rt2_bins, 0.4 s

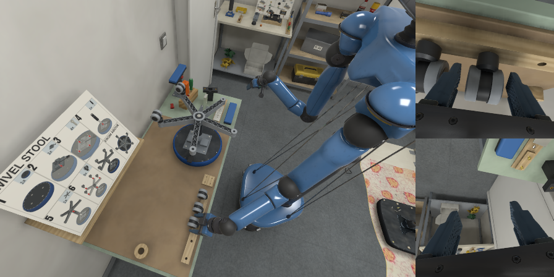R 366 -430 263, 23 -52 -82, 91 41 0, 72. L 545 476 65, 67 -5 -74, 8 100 0, 68. Base. Camera 508 678 1129, 7 -57 -82, -97 -22 7

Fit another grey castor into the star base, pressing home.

0 128 128 128 128 128 128 60 128 128 128 128 128 128 180 128 128 128
